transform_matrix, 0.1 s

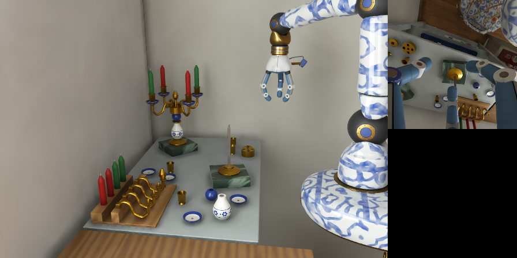R 346 -191 1106, 0 0 -100, 1 100 0, 56, tips 0 -43 147, 28 16 147, -28 16 147. Base. Camera 172 1088 1395, 35 -89 -30, -93 -36 -3
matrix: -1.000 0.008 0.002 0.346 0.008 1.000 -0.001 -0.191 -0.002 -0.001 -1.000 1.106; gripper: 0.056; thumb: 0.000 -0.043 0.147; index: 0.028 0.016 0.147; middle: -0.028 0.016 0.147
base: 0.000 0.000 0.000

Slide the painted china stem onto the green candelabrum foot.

matrix: -1.000 0.008 0.001 0.346 0.008 1.000 0.000 -0.192 -0.001 0.000 -1.000 1.106; gripper: 0.045; thumb: 0.000 -0.031 0.147; index: 0.025 0.015 0.147; middle: -0.025 0.015 0.147
base: 0.034 -0.044 0.056
